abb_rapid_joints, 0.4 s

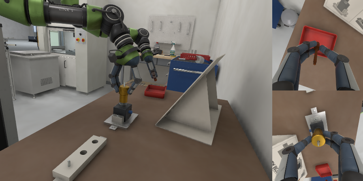R joints -37 21 70 -31 -65 -125, 558 76 124, -1 0 -100, -98 19 1, 28, tips 0 -22 145, 12 23 146, -12 23 147. L joints 35 18 67 46 -82 55, 593 461 107, 40 11 -91, 25 -97 0, 6, tips 0 12 145, 12 -10 146, -12 -11 146. Torso joints 829. Base. Camera 747 -446 296, -26 92 -30, 95 29 8
T_ROB_R: MoveAbsJ [-37.1,20.8,69.7,-31.5,-65.0,-125.0], vmax, fine, tool0;
T_ROB_R: g_MoveTo 27.9;
T_ROB_R: Set_thumb [0.0,-22.1,145.1];
T_ROB_R: Set_index [11.5,22.6,146.0];
T_ROB_R: Set_middle [-11.5,23.1,146.6];
T_ROB_L: MoveAbsJ [35.2,18.2,67.2,46.1,-82.3,55.1], vmax, fine, tool0;
T_ROB_L: g_MoveTo 6.0;
T_ROB_L: Set_thumb [0.0,12.4,144.7];
T_ROB_L: Set_index [11.5,-10.4,146.1];
T_ROB_L: Set_middle [-11.5,-11.0,146.4];
Set_torso [829.0];
Set_base [0.0,0.0,0.0];

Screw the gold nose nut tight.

T_ROB_R: MoveAbsJ [-38.9,32.2,51.5,-38.8,-92.8,-75.6], vmax, fine, tool0;
T_ROB_R: g_MoveTo 12.8;
T_ROB_R: Set_thumb [0.0,-8.1,140.1];
T_ROB_R: Set_index [11.5,12.6,143.0];
T_ROB_R: Set_middle [-11.5,10.9,143.4];
T_ROB_L: g_MoveTo 0.0;
T_ROB_L: Set_thumb [0.0,7.8,143.6];
T_ROB_L: Set_index [11.5,-6.9,144.7];
T_ROB_L: Set_middle [-11.5,-5.4,144.5];
Set_base [0.0,-0.1,0.0];
